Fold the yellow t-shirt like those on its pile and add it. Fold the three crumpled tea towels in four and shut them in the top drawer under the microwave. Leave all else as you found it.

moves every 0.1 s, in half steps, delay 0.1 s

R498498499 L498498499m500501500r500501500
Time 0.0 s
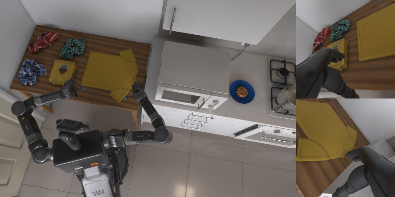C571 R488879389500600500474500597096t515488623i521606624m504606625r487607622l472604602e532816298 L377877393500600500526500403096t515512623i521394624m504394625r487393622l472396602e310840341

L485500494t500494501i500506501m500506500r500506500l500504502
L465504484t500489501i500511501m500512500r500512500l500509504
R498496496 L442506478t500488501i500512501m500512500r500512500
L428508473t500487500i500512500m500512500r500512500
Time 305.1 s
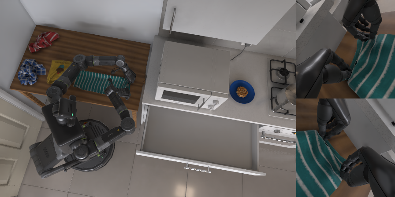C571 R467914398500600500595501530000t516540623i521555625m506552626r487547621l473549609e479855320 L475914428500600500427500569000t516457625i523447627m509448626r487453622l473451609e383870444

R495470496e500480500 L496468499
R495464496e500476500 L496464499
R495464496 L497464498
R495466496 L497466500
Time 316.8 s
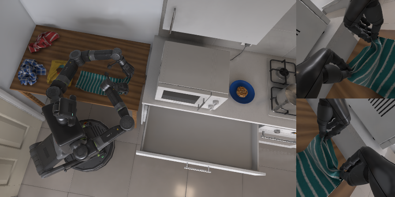C571 R466890399506600499595495532000t516540624i522552626m503546624r487547622l472549609e477847321 L473889429506600499423505564000t516457625i523446627m509448626r487453622l473451609e379860447

R502448494499496492500e496462499 L496448499499492492500
R504446495500496493500e494452495 L498444499499492492500
R506444495499496492500e490442493 L497442498499492492500
R505442494499496492500e490448493 L496440499499490492500m496513493
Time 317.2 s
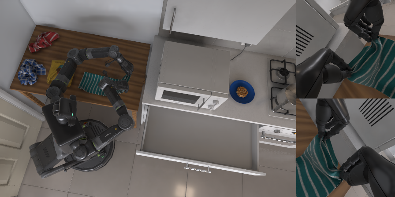C571 R467879399512599499593489535000t516540624i522552626m503546624r487547622l472549609e476836321 L473879429512599499420510560000t516457625i523446627m509448626r487453622l473451609e376857448

R505440494499496492500 L494440498499490492500
R505438494499496492500 L496440499498490489500
R505438494498494489500e485446489 L496436502499490487500m501513493e493490502
R503436492499494487500e482438487 L496434502499490487500t505460478e488478503
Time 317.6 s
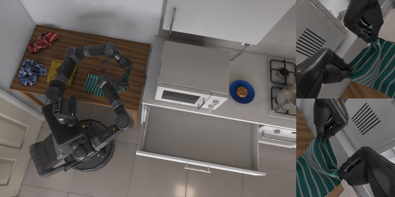C571 R469867398518598499591484537000t516540624i523553626m503546624r487547622l472549609e475827319 L472867429519598498418517554000t515456625i522446627m503449626r487453622l473451609e374853449

R503434490499492487500e486450485 L494432501499490487500
R503434490499492487500e489464487 L493432500501490486500
R505434489499490484500e489466487 L493432500502490484500
R504432491499490484500e489466485 L493432500502488484500
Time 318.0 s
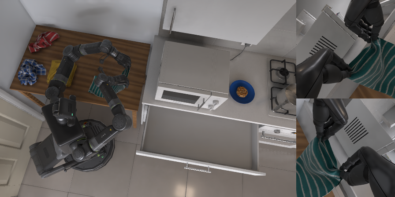C571 R470854398528596500587475542000t516540624i523553626m503546624r487547622l472549609e472816316 L471853429528596499416525549000t515456625i522446627m503449626r487453622l473451609e371849450

R503430490500490483500e488466486 L492428497502488484500
R503432490500492483500e487466483 L492432497502490484500
R504430488500490483500 L494428495503490482500
R504432488499490484500 L494432495502488484500
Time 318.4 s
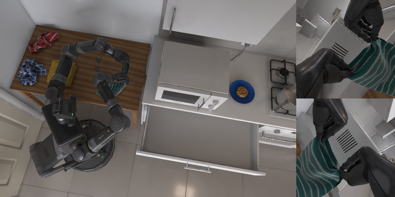C571 R471840397539592503580465548000t516540624i523553626m503546624r487547622l472549609e469809313 L470839428539592502417534543000t515456625i522446627m503449626r487453622l473451609e368845450

R505432489499490484500 L494430495502488484500
R505430489500492483500 L494430495500490483500
R507432488500492483500 L494432495502490484500
R508432489502490484500 L496432495502490484500
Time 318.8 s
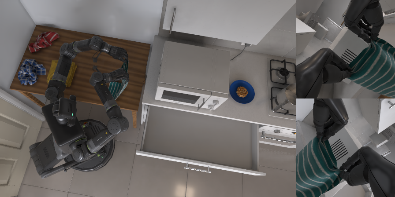C571 R472826396549587506572456553000t516540624i523553626m503546624r487547622l472549609e467803309 L469826427549587505418544538000t515456625i522446627m503450626r487453622l473451609e367841450

R508434489502490487500e492476477 L498432493503490485500
R509434487502492487500 L500432493503488485500
R511434485502492487500 L499434492504490488500
R511436488501492488500 L499436492504490488500
